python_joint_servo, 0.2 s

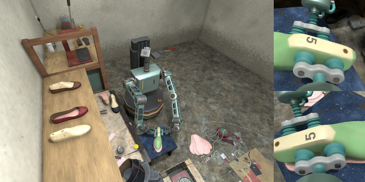R joints 108 -1 -17 91 -57 8 124, 605 -149 294, 35 65 -68, 87 -49 -2, 40. L joints 79 -10 50 24 8 -77 60, 608 -98 299, -43 -69 -58, -84 54 -2, 40. Torso joints 123. Camera 1228 -645 1720, -65 29 -71, 41 91 -1
right.servo_j([1.886, -0.016, -0.290, 1.586, -1.002, 0.139, 2.166])
right.gripper.move(0.040)
left.servo_j([1.386, -0.171, 0.880, 0.416, 0.135, -1.345, 1.049])
left.gripper.move(0.040)
torso.move(0.123)

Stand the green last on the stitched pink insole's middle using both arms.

right.servo_j([1.895, -0.039, -0.295, 1.589, -0.974, 0.132, 2.185])
left.servo_j([1.395, -0.182, 0.861, 0.412, 0.144, -1.351, 1.057])
